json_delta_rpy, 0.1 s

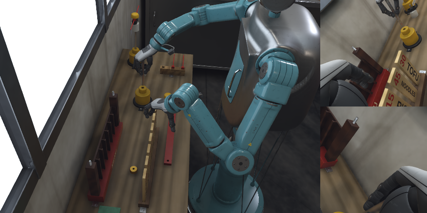R 517 -119 193, 3 0 -100, 94 35 3, 3, tips 15 35 124, 21 54 125, 4 54 125. L 398 230 228, 0 0 -100, -82 57 0, 96, tips 15 12 123, 21 -106 124, 4 -106 125. Base. Camera 349 1058 1065, 5 -74 -68, -99 -10 4

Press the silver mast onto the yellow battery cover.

{"right": {"position": {"x": 0.9, "y": -0.4, "z": -3.9}, "grip": 0.00}}
